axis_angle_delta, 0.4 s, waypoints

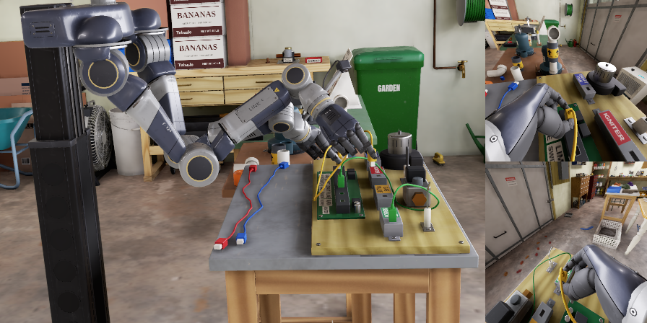R 665 -192 174, 60 13 -79, 20 -98 -1, 8, tips 15 30 124, 16 60 126, 7 45 63, -10 43 56, -22 41 51. L 601 159 73, 65 2 -76, 1 -100 -2, 6, tips 15 -32 124, 17 -60 124, 7 -45 63, -10 -43 56, -22 -42 51. Base. Camera 549 -1758 556, -11 96 -24, 99 10 -5

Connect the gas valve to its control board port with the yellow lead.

right position: 0.1 0.0 0.0; gripper: 0.0; thumb: 0.0 0.8 -0.2; index: 0.1 -0.8 -0.2; ring: 0.0 0.0 0.0; little: 0.1 -0.1 0.0
left position: 0.0 0.0 -1.6; rotation: -0.70 0.11 0.71 0.3; gripper: 0.0; thumb: 0.4 -3.2 -1.4; index: 0.4 3.0 -1.5; middle: 0.0 0.0 0.0; ring: 0.0 0.1 0.0; little: 0.1 0.1 0.0
base: 0.0 0.0 0.0
